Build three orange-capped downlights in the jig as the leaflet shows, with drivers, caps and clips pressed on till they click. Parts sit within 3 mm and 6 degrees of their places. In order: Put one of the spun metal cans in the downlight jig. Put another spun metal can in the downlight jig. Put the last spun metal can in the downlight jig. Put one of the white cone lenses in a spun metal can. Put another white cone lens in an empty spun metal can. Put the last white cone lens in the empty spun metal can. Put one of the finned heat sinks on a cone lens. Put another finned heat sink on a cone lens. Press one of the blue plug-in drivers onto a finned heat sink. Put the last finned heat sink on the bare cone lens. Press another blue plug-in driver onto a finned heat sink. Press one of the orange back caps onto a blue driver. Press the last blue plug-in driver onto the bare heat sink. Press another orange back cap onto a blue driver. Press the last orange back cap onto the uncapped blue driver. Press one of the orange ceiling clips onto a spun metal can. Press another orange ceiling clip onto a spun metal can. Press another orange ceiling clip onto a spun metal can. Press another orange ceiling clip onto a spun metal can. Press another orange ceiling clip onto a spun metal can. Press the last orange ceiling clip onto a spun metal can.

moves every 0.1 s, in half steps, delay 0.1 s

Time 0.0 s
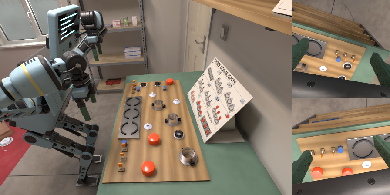C535 R432607387501600500494500600110e368566345 L419587491501600500494500600110e409562562

hold
B502498499
B506493498
B512487496
B519480493
B524475491
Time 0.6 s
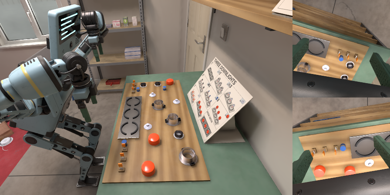C535 R434607383501600500495500600110e370566343 L422586487501600500495500600110e412562559

B528471490
B530468489
B531466488
B531466488
B531467489
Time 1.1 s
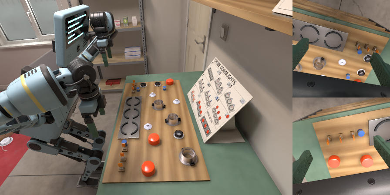C535 R446607365501600500499500600110e381566326 L438587469501600500499500600110e431562541

B529469490
B525473491
B520479492
B514485494
B508491497
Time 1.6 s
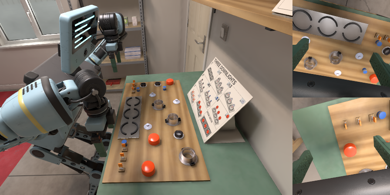C535 R458607344500600500503500600110e391566309 L455587449501600500503500600110e449562522

hold
hold
hold
hold
hold
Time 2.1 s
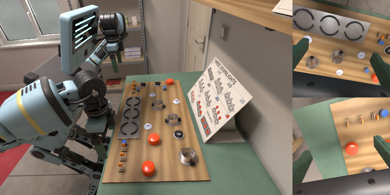C535 R459607343501600500503500600110e392566307 L455586448501600500503500600110e451562519

hold
hold
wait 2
R499500496
R499500491503500499500
R499500485503502497500
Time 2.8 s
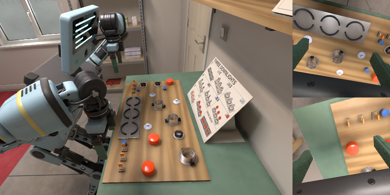C535 R459607342501600500503500600110e392566306 L455587447501600500503500600110e452562519

R501502479505502498500e486512491
R501502475506502496500e482512491
R500502470506500494500e479520486
R499506468508500494500e481528483
R498510463510500495500e481532483
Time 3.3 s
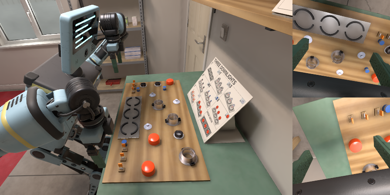C535 R459607336505600505504495600110e388570303 L455586447501600500503500600110e452562519

R499512461510500495500e481538481
R500516460511500493500e481542481
R501520460513498494500e481544481
R505524463513496492500e486550480
R508530467513494492500e492556480
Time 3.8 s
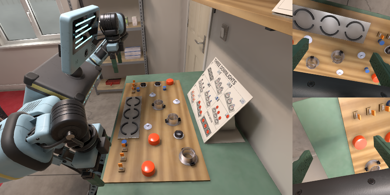C535 R459611326510598516503483599110e382581298 L455587447501600500503500600110e452562519

R510534472513492492500e498558482
R513538477513488492500
R519540483513486492500
R524544492513484492500e523562489
R530544500513482492500e529562491
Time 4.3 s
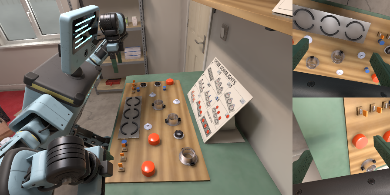C535 R462621318515594531492470595110e382598293 L455587447501600500503500600110e452562519

R536544511512478491500e539556493
R542542519509476493500e547556498
R546540527507474492500e554550502 Le498496499
R549536536505470491500e559540506
R552528544501468490500e562534511
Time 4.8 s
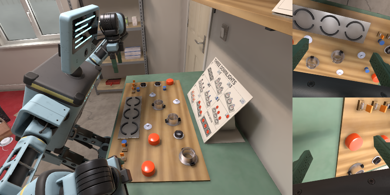C535 R472633322514589544470462587110e394614292 L455586447501600500503500600110e451561519

R553522549499468491500e565522515
R553518555497468490500e568512518
R552512557493466489500e571502521
R551506559491464490500e573492526
R548500557489466490500e568488529
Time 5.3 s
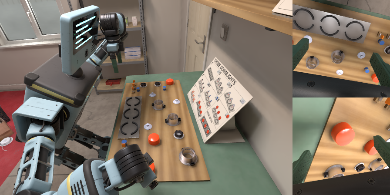C535 R487639336508589546440467573110e413619297 L455587447501600500503500600110e451562519

R544496556487464489500e565482532
R541496553484462490500e561472532
R536494549484460490500e558466533
R531492543484462492500e548464532
R528488535484464492500e544458533
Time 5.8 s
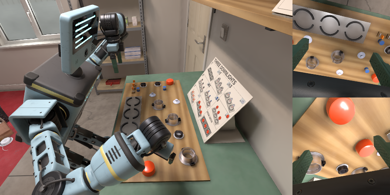C535 R500638352500594534413483547110e430613305 L456587447501600500503500600110e451561519

R525486530483466494500e537456532
R523484525483470494500e535458532
R520484520481472493500e527460531
R519482513480476495500e522460529
R517480510482478496500e518462528
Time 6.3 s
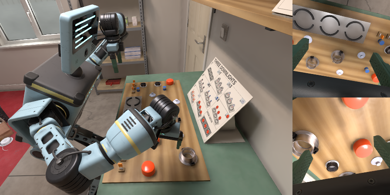C535 R506634359498599517402495521110e441601314 L455586447501600500503500600110e451561519

R514482507486482497500e513464524
R513482505486484497500e508470520
R509484503489486496500e508472518
R508488503490490499500e505480515
R506490502492494497500e504480512
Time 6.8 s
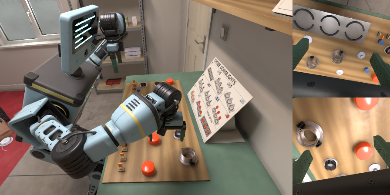C535 R509629361499600504400499507110e445592321 L455587447501600500503500600110e451561519

R504494499494496498500
hold
R500498500
hold
hold
R522516499500500500470 L510508501500500500470
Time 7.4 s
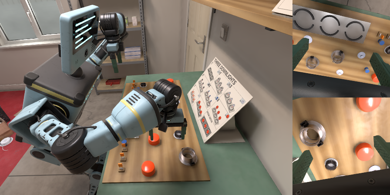C535 R510627361500600500400500503110e445589323 L455587447501600500503500600110e451561519

R545532499 L522520504
R568554501 L545540505500502500500
R577564500500498500500 L561556507
R566562498 L569572510500502500500
R547548500 L571582510500502500500
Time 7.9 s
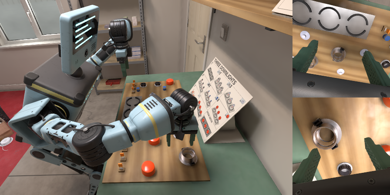C535 R525640361499600500400499502080e453594331 L466596449501600500504500600080e455567520

R523526500 L571586510500502500500e524548511
R509508499e502494507 L571584508500502500500
Re501492503 L571584508500502500500
L571586510500502500500
L571586510500502500500
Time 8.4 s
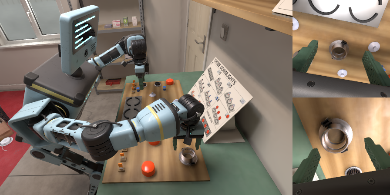C535 R530644360500600500400500502080e457597336 L486620451500600500506500600080e462581523

L569586510500502500500
L561582507501502498500
L551572505501502498500
L535554504
L518534502
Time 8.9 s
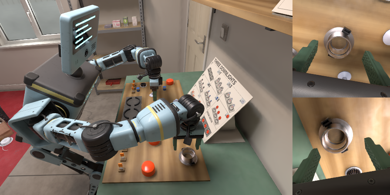C535 R530645360500600500400500502080e457597336 L503641453500600500508500600080e467595521

L508514501
hold
L500500500
hold
R500502500 L501504498
R505510498 L506522496
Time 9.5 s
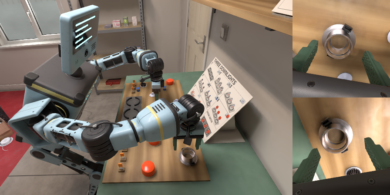C535 R530644360500600500400500502080e457597336 L505644453500600500508500600080e468597521

R511522498 L511542493e506514489
R516528497 L510548495
R514530496 L505542498
R507534498 L500528500
R502538501 L500514500500500500460
